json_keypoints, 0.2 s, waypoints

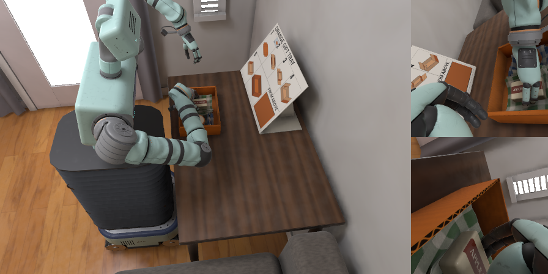R 350 197 27, 46 0 -89, -1 100 0, 47, tips 12 9 104, 17 68 106, 3 69 106. L 340 330 178, 0 0 -100, -67 74 0, 32, tips 12 -17 105, 18 -62 106, 3 -61 106. Base. Camera 316 -791 1063, 4 61 -79, 100 -8 -1
{"right": {"points": [294.4, 196.7, 133.7, 350.3, 163.8, 27.5, 349.9, 230.4, 27.5], "thumb": [11.6, 9.4, 104.5], "index": [17.4, 68.4, 105.5], "middle": [3.4, 68.8, 105.7]}, "left": {"points": [340.2, 330.0, 297.6, 322.5, 349.1, 177.6, 357.3, 310.9, 177.5], "thumb": [12.2, -17.3, 104.6], "index": [17.7, -61.8, 105.7], "middle": [3.4, -61.3, 105.6]}, "base": [0.0, 0.0, 0.000]}

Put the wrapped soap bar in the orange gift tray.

{"right": {"points": [294.7, 196.1, 131.2, 350.6, 170.4, 24.9, 350.3, 222.6, 24.9], "thumb": [14.0, 29.6, 101.5], "index": [17.0, 57.2, 104.3], "middle": [3.3, 60.4, 103.9]}, "left": {"points": [340.3, 330.1, 297.5, 322.6, 349.3, 177.5, 357.5, 310.9, 177.5], "thumb": [12.3, -17.0, 104.6], "middle": [3.5, -61.4, 105.5]}}
